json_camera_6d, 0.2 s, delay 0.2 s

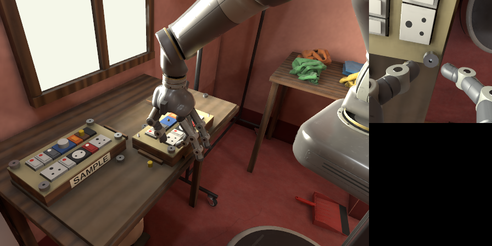R -38 47 727, -7 83 56, 92 27 -29, 28, tips 0 -27 175, 30 102 173, 0 25 178, -30 101 173. Camera 566, 7 -82 -57
{"arm": {"position": [-0.038, 0.047, 0.727], "rotation": [0.390, -0.494, 0.777, 0.918, 0.273, -0.287], "gripper": 0.028, "thumb": [0.000, -0.027, 0.175], "index": [0.030, 0.102, 0.173], "middle": [0.000, 0.025, 0.178], "ring": [-0.030, 0.101, 0.173]}}

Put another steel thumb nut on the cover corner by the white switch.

{"arm": {"position": [-0.056, 0.039, 0.721], "rotation": [-0.167, -0.554, 0.816, 0.984, -0.040, 0.174], "gripper": 0.032, "thumb": [0.000, -0.028, 0.175], "index": [0.030, 0.124, 0.158], "middle": [0.000, 0.027, 0.178], "ring": [-0.030, 0.123, 0.158]}}
